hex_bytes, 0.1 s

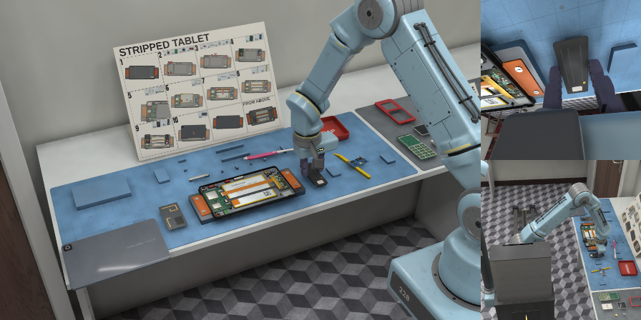R 149 853 1085, 3 100 -3, 92 -2 39, 32. Base. Camera 877, -1 60 80, 100 2 0

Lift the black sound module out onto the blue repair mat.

8017FD804800800800580800800800
